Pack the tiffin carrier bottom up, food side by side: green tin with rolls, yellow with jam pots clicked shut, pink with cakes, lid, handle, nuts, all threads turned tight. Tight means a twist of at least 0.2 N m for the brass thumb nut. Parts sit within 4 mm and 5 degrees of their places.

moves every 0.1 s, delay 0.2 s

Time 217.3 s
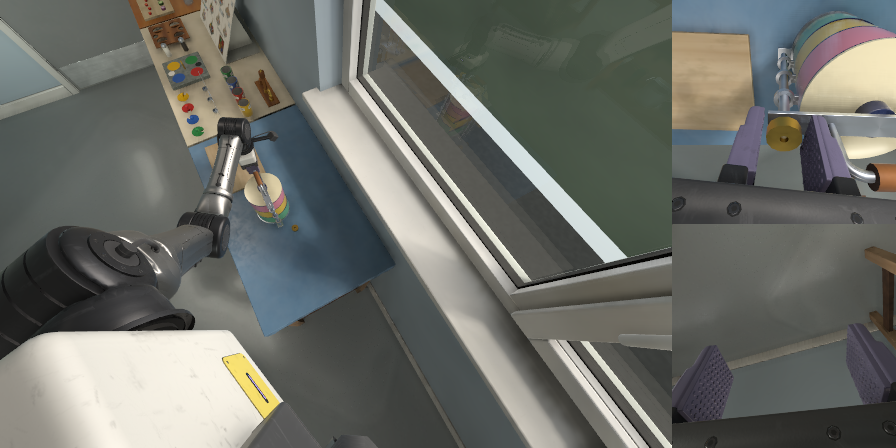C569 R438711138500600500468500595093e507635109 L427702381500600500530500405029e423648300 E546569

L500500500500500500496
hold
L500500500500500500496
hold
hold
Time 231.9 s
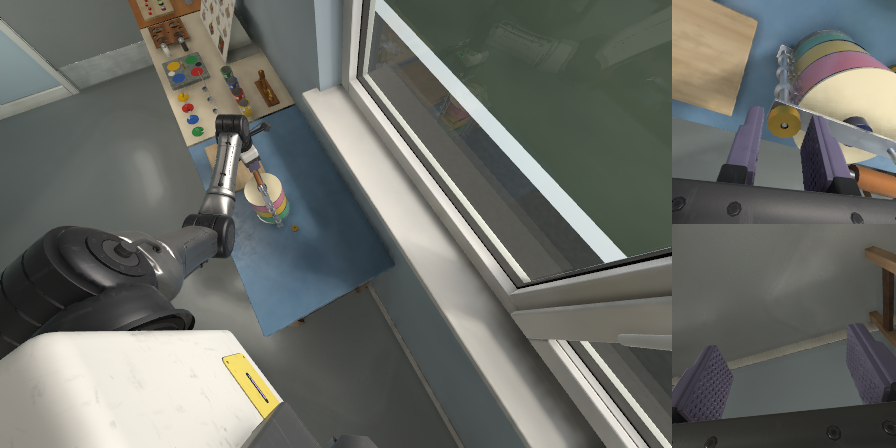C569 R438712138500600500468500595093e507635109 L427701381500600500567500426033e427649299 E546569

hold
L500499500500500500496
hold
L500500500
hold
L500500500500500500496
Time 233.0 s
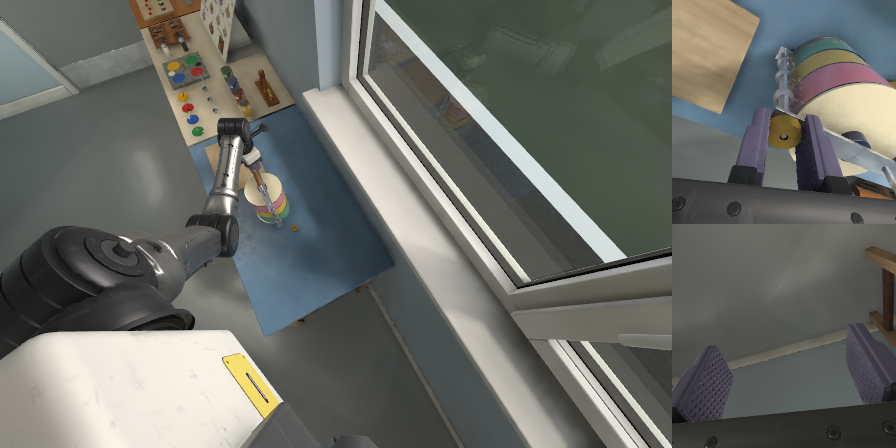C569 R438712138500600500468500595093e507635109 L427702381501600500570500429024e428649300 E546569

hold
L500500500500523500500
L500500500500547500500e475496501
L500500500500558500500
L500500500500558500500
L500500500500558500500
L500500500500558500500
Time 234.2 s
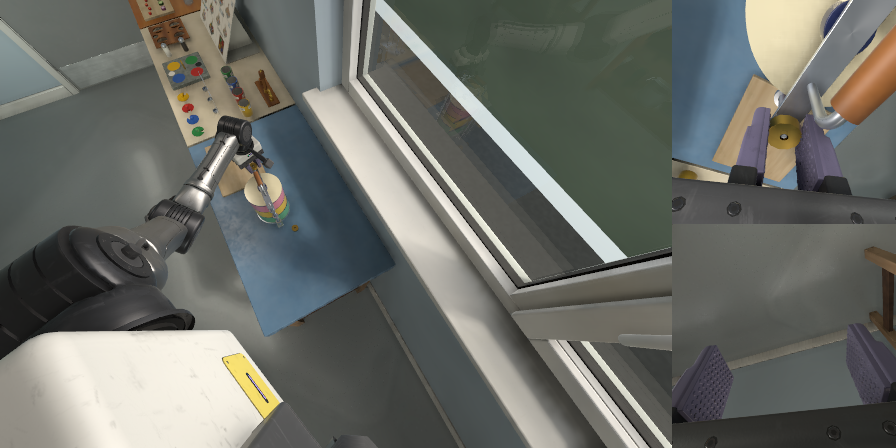C569 R437711138500600500468500595093e507635109 L427702381500600500416500446024e406641304 E546569

L500500500500558500500
L500500500500558500500
L500500500500558500500
L500500500500558500500
L500499500500558500500
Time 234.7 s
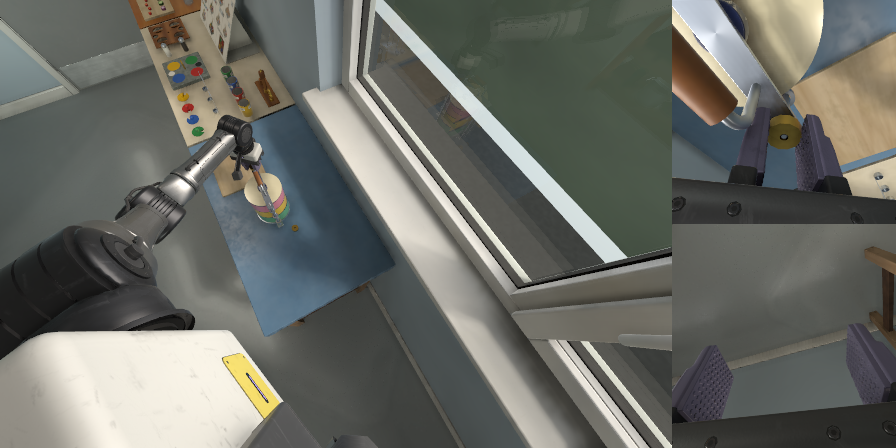C569 R438711138500600500468500595093e507635109 L427702381500600500407500536024e399635307 E546569

L500499500500558500500
L500499500500558500500
L500499500500558500500
L500499500500558500500
L500499500500558500500
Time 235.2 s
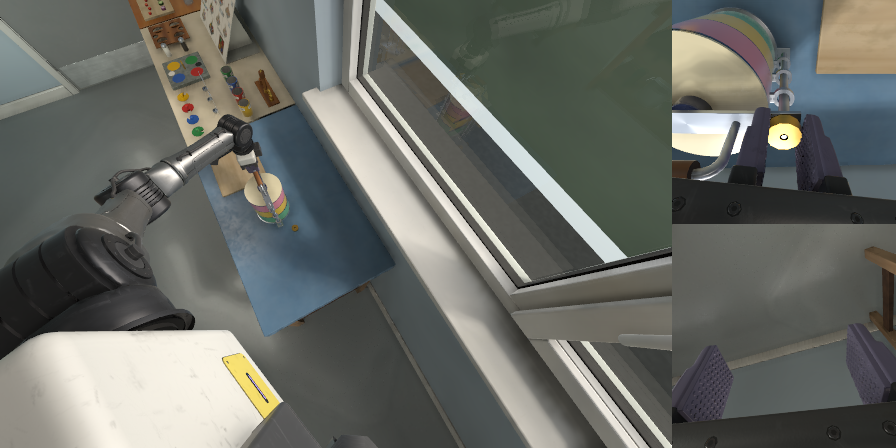C569 R438711138500600500468500595093e507635109 L427702381500600500494500600024e393627313 E546569

L500499500500558500500
L500499500500558500500
L500499500500558500500
L500499500500558500500
L500499500500555500510
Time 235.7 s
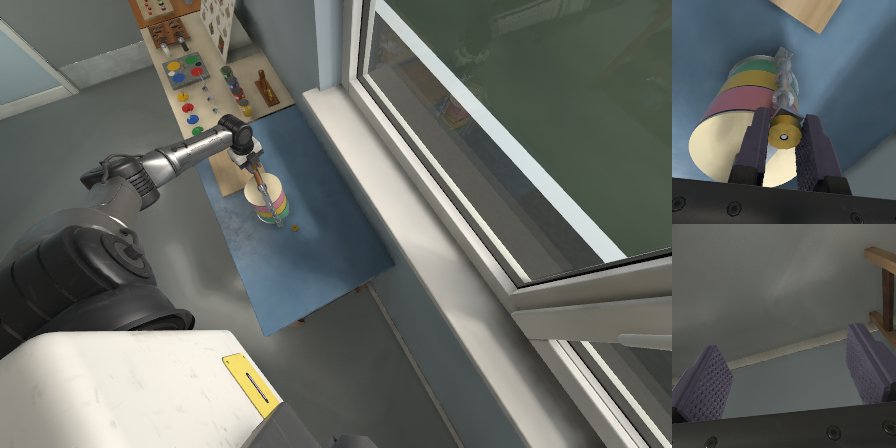C569 R438711138500600500468500595093e507635109 L427702381500600500583500555024e390620317 E546569

L500499500500535500509
hold
L500499500500502500500
L500499500500499500500
L500492500500492500500
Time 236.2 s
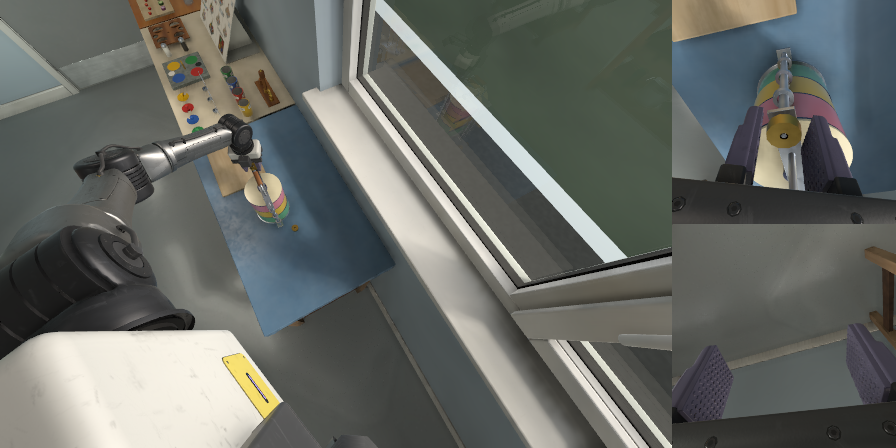C569 R438711138500600500468500595093e507635109 L427702381500600500600500507034e390618319 E546569

L500485500500482500500
L499487501500466500500
L499495500500452500500
L500500499500445500500
L500501499500443500500e504513491
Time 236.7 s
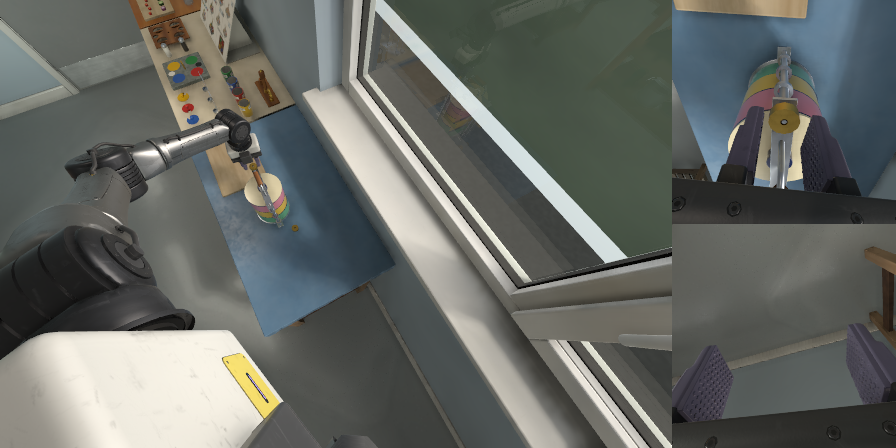C569 R437711138500600500468500595093e507635109 L427697381500600500587500549033e388617318 E546569

L500500500500443500500
L500501500500443500500
L500500501500443500500
L500500500500443500500
L500500500500444500500
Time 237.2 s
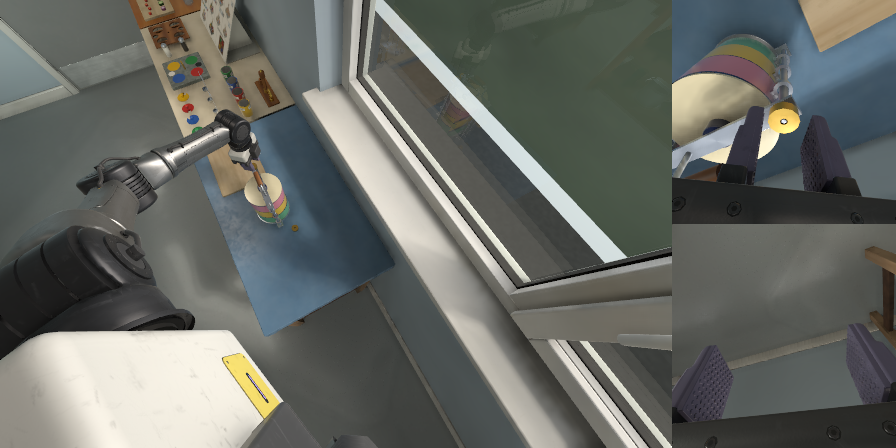C569 R438712138500600500468500595093e507635109 L427698381500600500513500599033e389622315 E546569

L500501499500444500500
L500500500500443500500
L500500500500443500500
L500500500500444500500e513518490
L500502500499446500500
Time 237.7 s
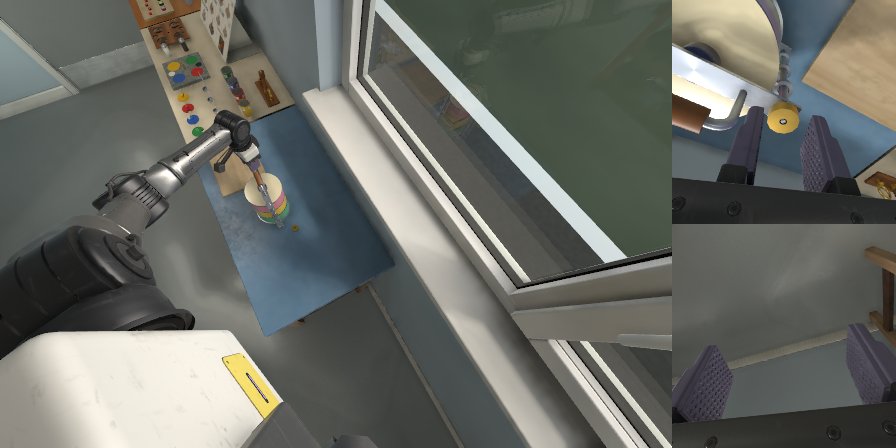C569 R438712138500600500468500595093e507635109 L427698381500600500417500555033e393630309 E546569

L501509500500458500500
L501515500500472500500
L500512499500486500500
L500505500
hold
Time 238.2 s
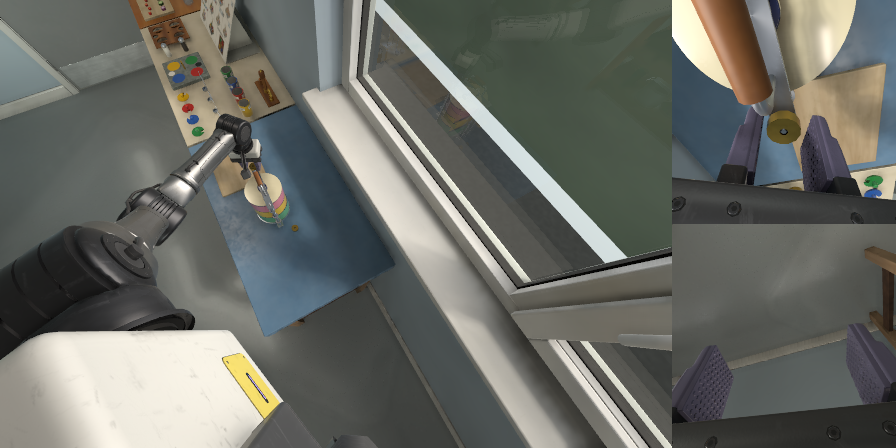C569 R438712138500600500468500595093e507635109 L427702381500600500400500493033e400637306 E546569

L500500500500501500496
L500500500
hold
L500500500500500500496
L500500500
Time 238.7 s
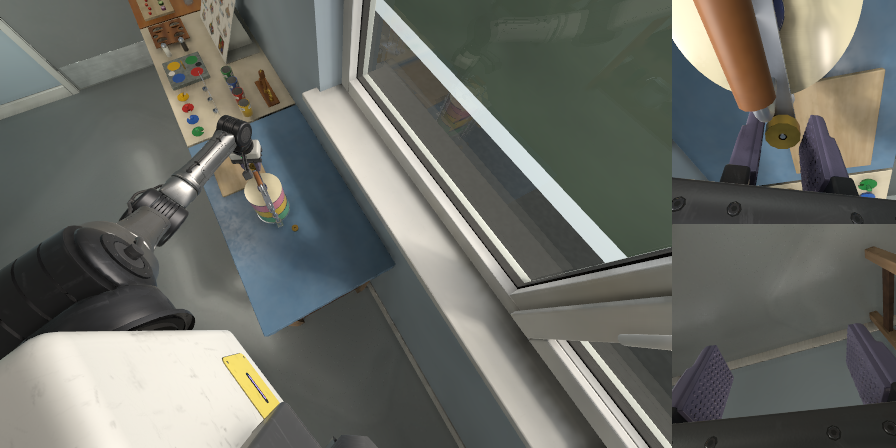C569 R438712138500600500468500595093e507635109 L427702381500600500400500493029e400637306 E546569

L500500500500500500496
hold
L500500500500500500496
hold
hold
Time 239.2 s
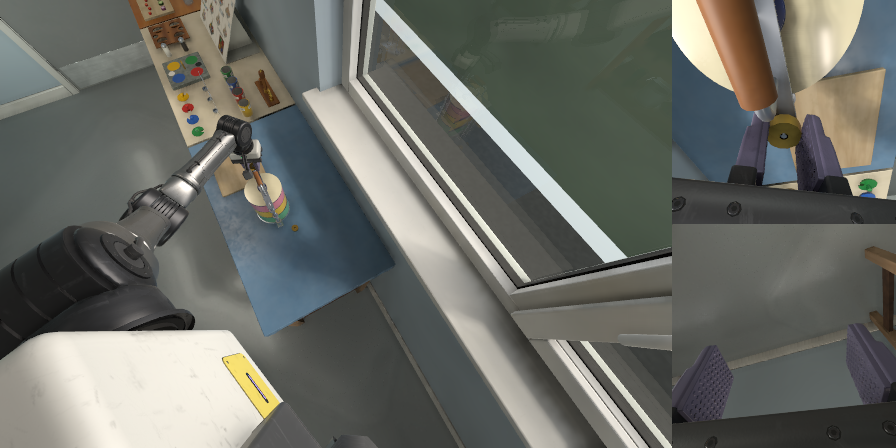C569 R438712138500600500468500595093e507635109 L427702381500600500400500493024e400637306 E546569

L500500500500503500500
L500500500500519500500
L500500500500537500500
L500500500500547500500
L500500500500549500500
L500500500500549500500
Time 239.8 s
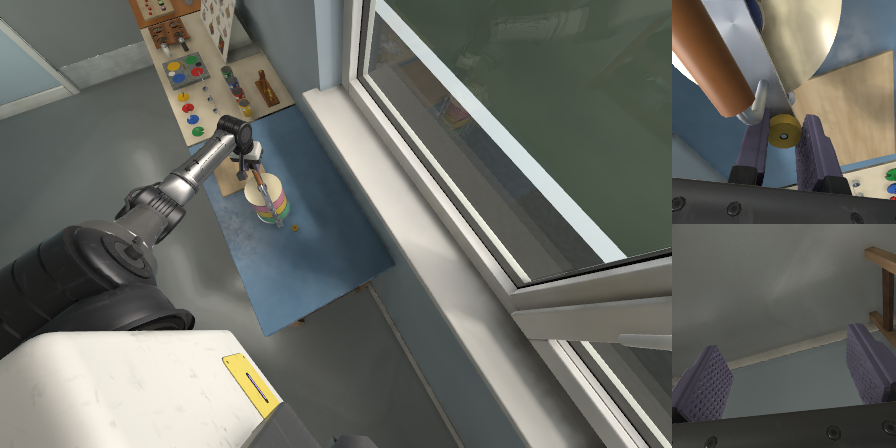C569 R437712138500600500468500595093e507635109 L427702381500600500404500528024e397634308 E546569

L500500500500549500500
L500500500500549500500
L500500500500549500500
L500500500501549500500
L500500500501549500500
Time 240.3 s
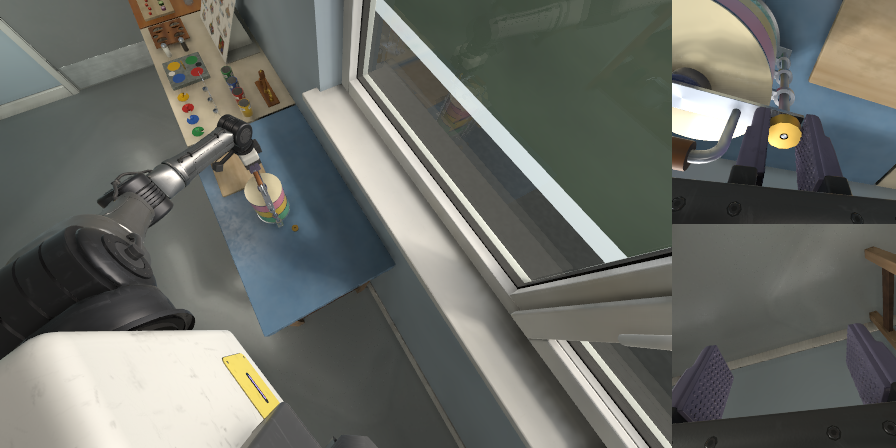C569 R437712138500600500468500595093e507635109 L427702381500600500461500592024e393627312 E546569

L500500500500549500500
L500500500500546500500
L500500500500529500500
L500500500500512500500
hold
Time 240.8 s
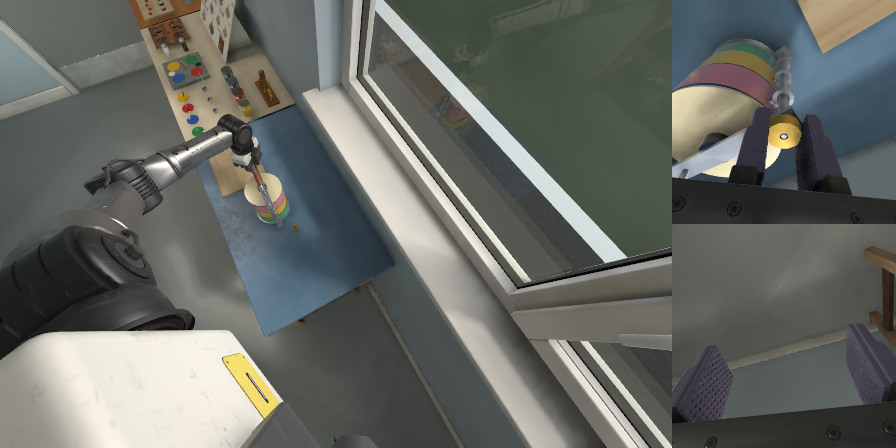C569 R438712138500600500468500595093e507635109 L427702381500600500541500591024e391623316 E546569

hold
L500500500500522500500
L500500500500540500500
L500500500500533500500
L500499500500514500496
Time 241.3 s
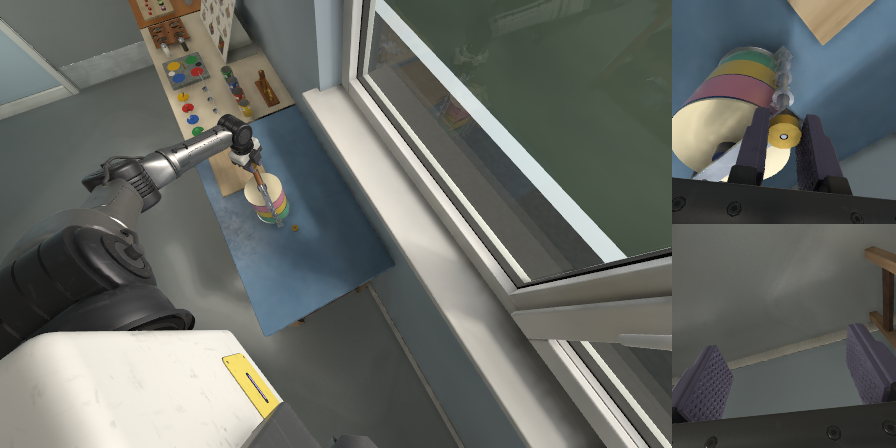C569 R438712138500600500468500595093e507635109 L427702381500600500561500579026e391621317 E546569

hold
hold
L500499500500500500506
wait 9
L500499500500500500510
L500499500500500500505
hold
hold
hold
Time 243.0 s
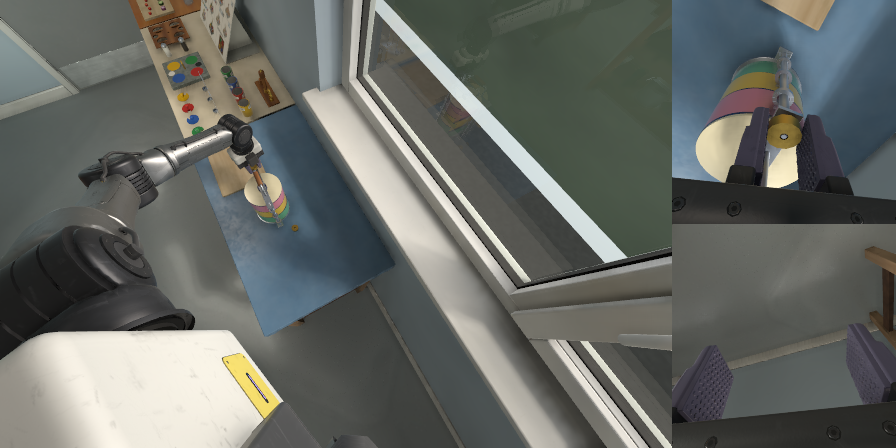C569 R438712138500600500468500595093e507635109 L427702381500600500576500565026e390620317 E546569

hold
L500490499
L500471500
L503456500500498500500
L508453499500494500500
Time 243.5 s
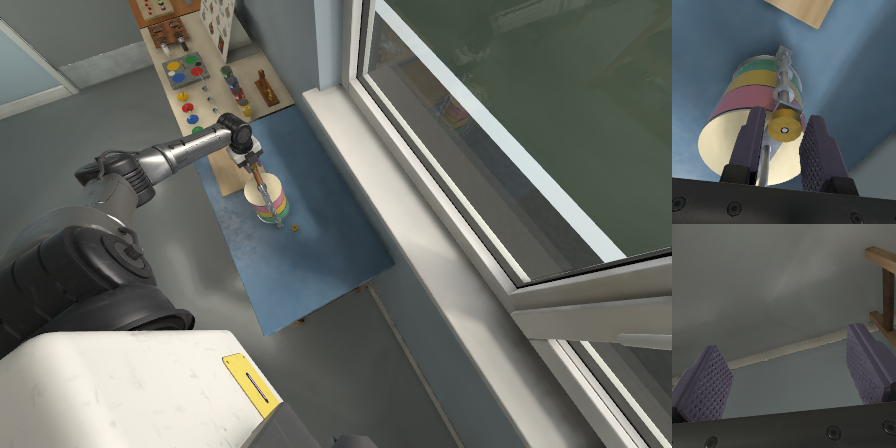C569 R438712138500600500468500595093e507635109 L427697381500600500576500565031e387617318 E546569

L516464496500488500511
L523481494501484500500
L527494492501481500500e509514498
L528500492500480500500
L528500493500480500500
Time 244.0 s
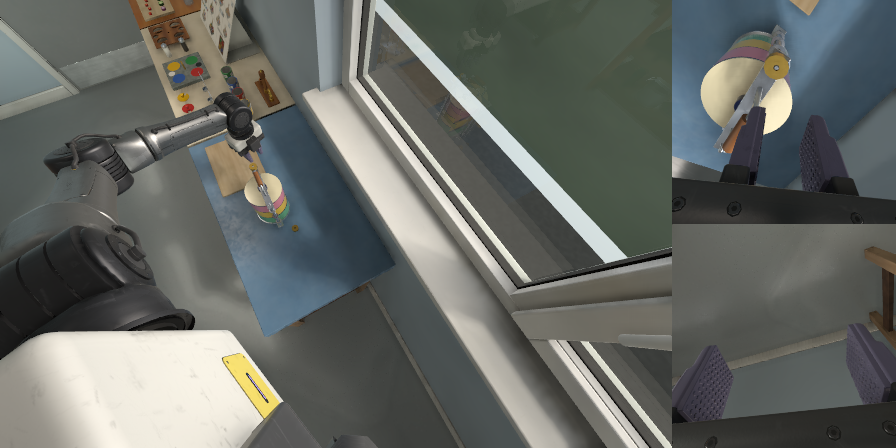C569 R438712138500600500468500595093e507635109 L436682379500600502560499580031e384612319 E546569

L528500494501480500500
L528500493501480500500
L528500492501480500500
L528500493501480500500
L527500493501481500500
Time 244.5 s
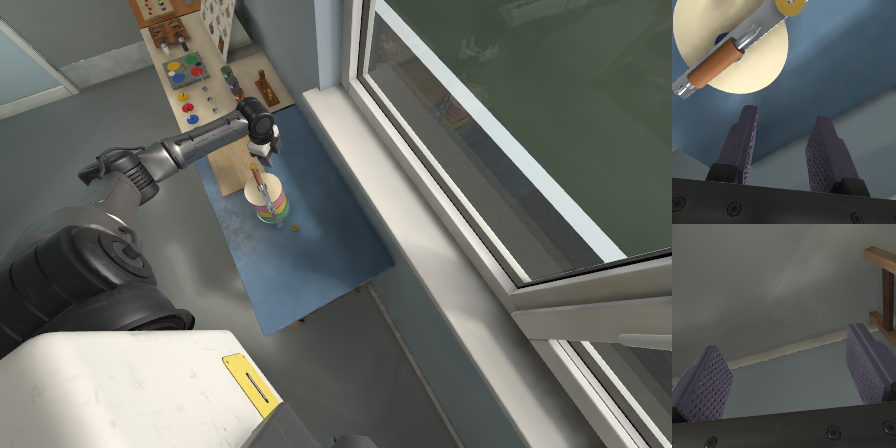C569 R438711138500600500468500595093e507635109 L450681375499600502528498596042e393621318 E546569

L527500493501481500500
L528500493501480500500
L528501493501480500500
L527501493501480500500
L525501493501480500500
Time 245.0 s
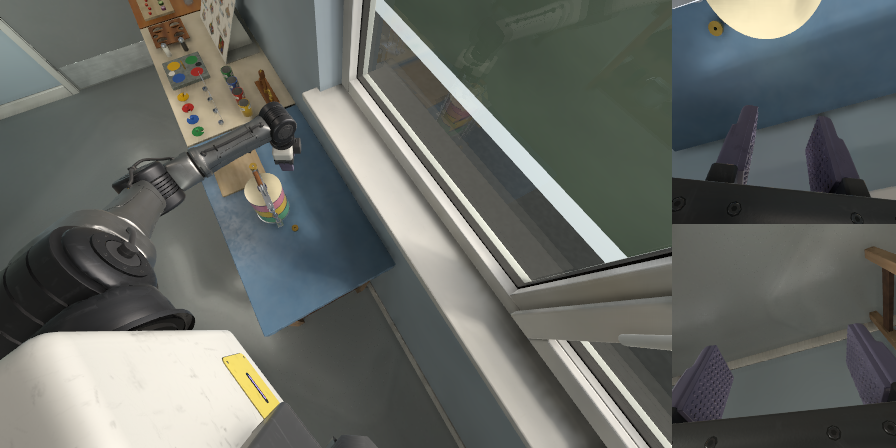C569 R438711138500600500468500595093e507635109 L465682372498600504492496600042e403629317 E546569

L523502492501480499500
L521504492501481500500
L519506492501481500500
L517507492501480500500
L514508491502480499500
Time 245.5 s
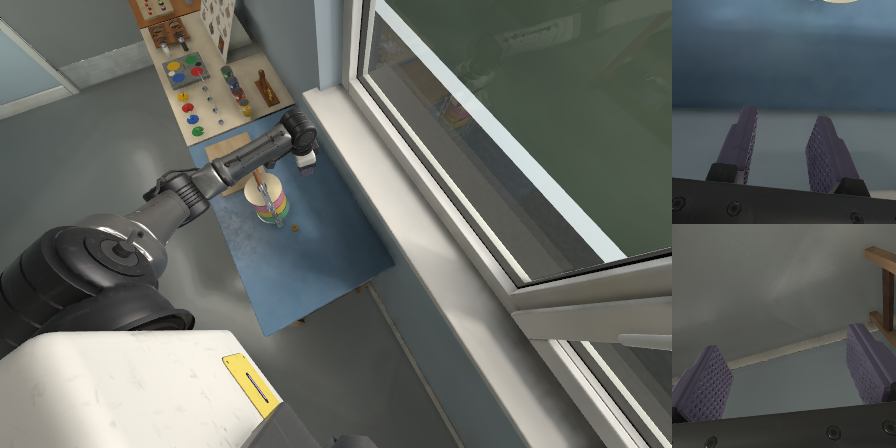C569 R438711138500600500468500595093e507635109 L476683368496600504458494591042e414636315 E546569

L511510491502481499500
L508512490501481499500
L506514490501480500496
L503515490502480500500
L501516490502480499500
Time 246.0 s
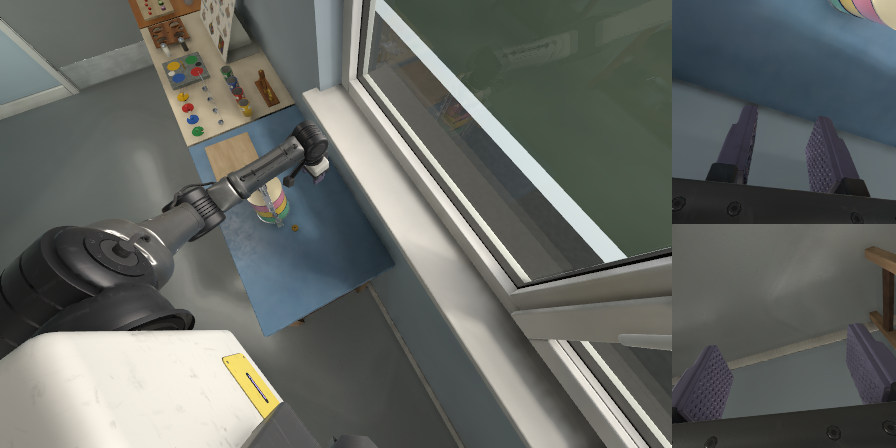C569 R438711138500600500468500595093e507635109 L482689363496600506429493570042e420642309 E546569

L498518489502480499500
L496520489502481499496
L493521489502481499500
L491522489501481499497
L490523488502480499500
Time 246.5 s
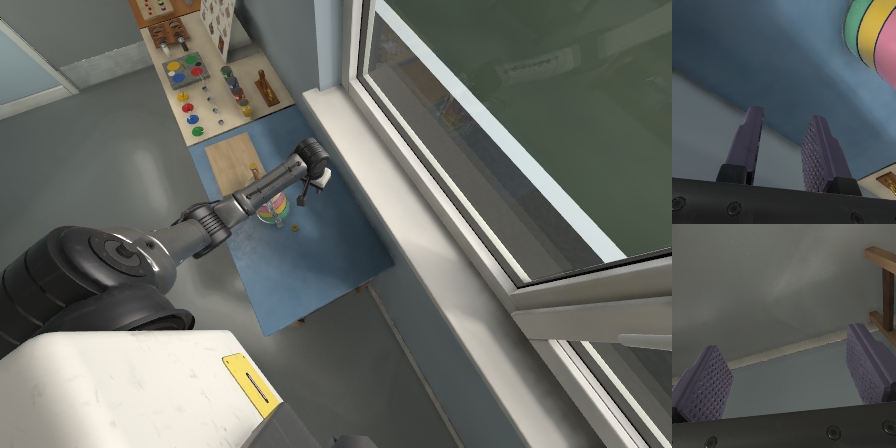C569 R438711138500600500468500595093e507635109 L481698357495600507409492540034e422648300 E546569

L490523488502480499500
L489524487502480499500
L489523489502481499500
L489523489502481499500
L490523488502481499500
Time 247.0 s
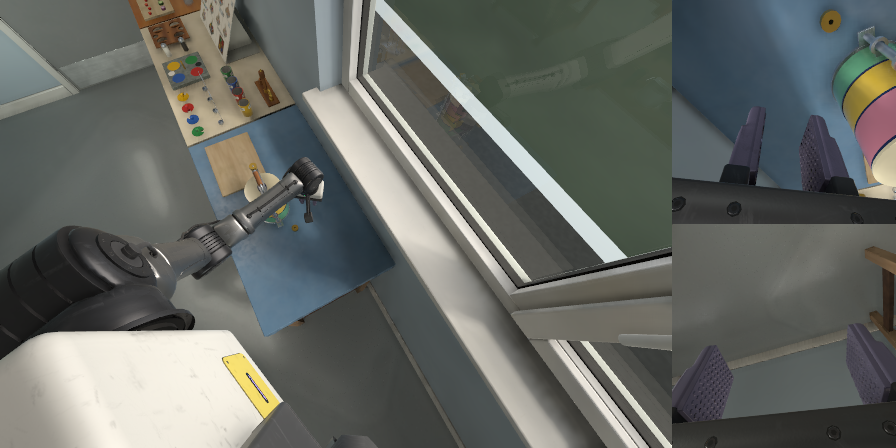C569 R438711138500600500468500595093e507635109 L475710351494599508400494505031e422653289 E546569

L489524488502480499500
L489524488502480499500
L489523488502480499500
L489523488502481499500
L489524488502481499500
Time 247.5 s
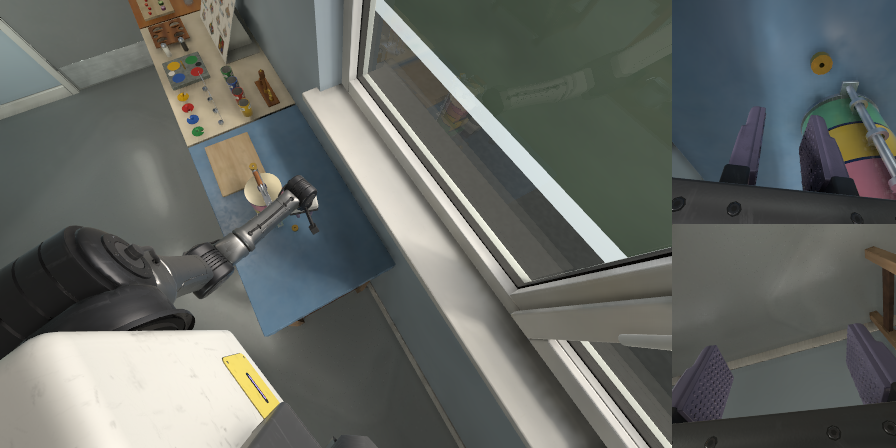C569 R438711138500600500468500595093e507635109 L469723345493599509405496470031e424656279 E546569

L490524488502480499500
L490523489502480499500
L490521489502482499511
L491518491502485500500
L494512494501490500500
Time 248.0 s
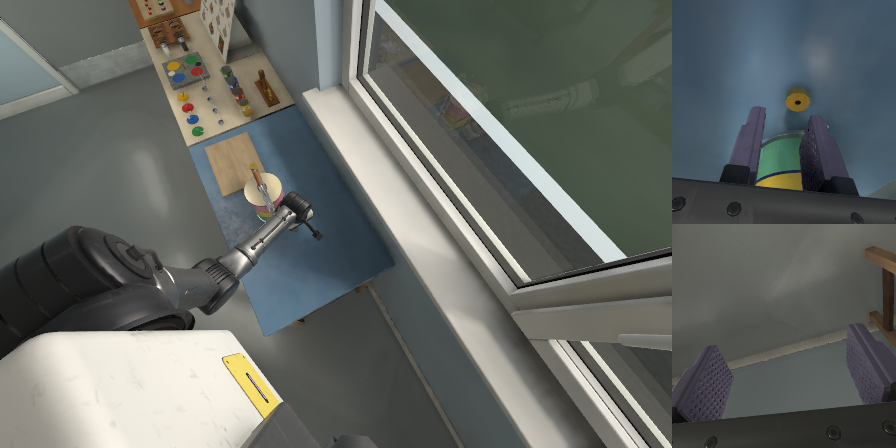C569 R438711138500600500468500595093e507635109 L464735339491599510421499439031e427658271 E546569

L498505497
hold
hold
hold
hold
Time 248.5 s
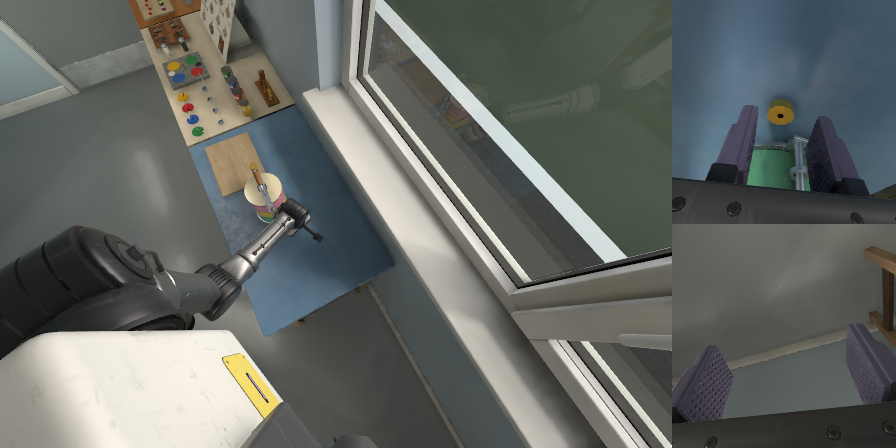C569 R438711138500600500468500595093e507635109 L462738337491599510427500432042e428659269 E546569

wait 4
L500501501
hold
hold
hold
L495512504
L491524509500499500500
L491526509
